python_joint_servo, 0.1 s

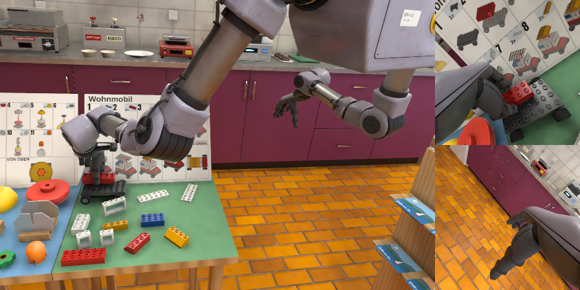R joints 1 9 101 8 -65 2, 491 -317 148, 0 0 -100, 100 0 0, 96, tips 15 -12 123, 26 105 124, 5 106 125, -16 106 122, -40 102 103. L joints 11 25 70 47 -51 -39, 506 431 57, 0 0 -100, -94 35 0, 25, tips 15 -22 124, 22 -62 126, 5 -62 125, -12 -42 56, -28 -39 51. Torso joints 563. Base. Camera -393 585 597, 76 -49 -43, -52 -85 7
right.servo_j([0.018, 0.149, 1.769, 0.133, -1.139, 0.032])
right.gripper.move(0.096)
right.move_thumb(0.015, -0.012, 0.123)
right.move_index(0.026, 0.105, 0.124)
right.move_middle(0.005, 0.106, 0.125)
right.move_ring(-0.016, 0.106, 0.122)
right.move_little(-0.040, 0.102, 0.103)
left.servo_j([0.185, 0.437, 1.218, 0.822, -0.887, -0.674])
left.gripper.move(0.025)
left.move_thumb(0.015, -0.022, 0.124)
left.move_index(0.022, -0.062, 0.126)
left.move_middle(0.005, -0.062, 0.125)
left.move_ring(-0.012, -0.042, 0.056)
left.move_little(-0.028, -0.039, 0.051)
torso.move(0.563)
base.move(0.000, 0.000, 0.000)

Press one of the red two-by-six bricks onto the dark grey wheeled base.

left.servo_j([0.182, 0.437, 1.216, 0.827, -0.882, -0.678])
left.gripper.move(0.011)
left.move_thumb(0.020, -0.062, 0.108)
left.move_index(0.020, -0.040, 0.116)
left.move_middle(0.005, -0.043, 0.116)
left.move_little(-0.027, -0.039, 0.051)
